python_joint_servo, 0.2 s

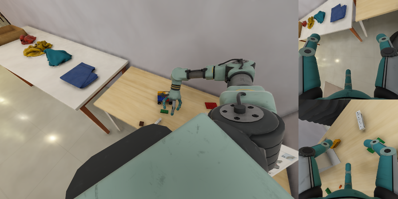R joints 54 69 -85 98 130 -91 89, 300 -357 131, -41 34 -85, 65 -55 -53, 88, tips 0 -52 147, 45 26 146, -45 26 146. L joints -30 68 74 122 -109 105 -142, 347 464 496, 66 -35 -66, -56 -82 -12, 142, tips 0 82 147, 71 -41 147, -71 -41 147. Torso joints 471. Base. Head -32 55. Camera 85 -38 756, 49 -30 -82, -53 -85 0
right.servo_j([0.948, 1.196, -1.490, 1.705, 2.276, -1.592, 1.556])
right.gripper.move(0.088)
right.move_thumb(0.000, -0.052, 0.147)
right.move_index(0.045, 0.026, 0.146)
right.move_middle(-0.045, 0.026, 0.146)
left.servo_j([-0.531, 1.181, 1.291, 2.121, -1.902, 1.840, -2.486])
left.gripper.move(0.142)
left.move_thumb(0.000, 0.082, 0.147)
left.move_index(0.071, -0.041, 0.147)
left.move_middle(-0.071, -0.041, 0.147)
torso.move(0.471)
base.move(0.000, 0.000, 0.000)
head.move(-0.558, 0.958)

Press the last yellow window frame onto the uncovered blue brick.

right.servo_j([0.826, 1.262, -1.504, 1.770, 2.339, -1.481, 1.483])
right.gripper.move(0.089)
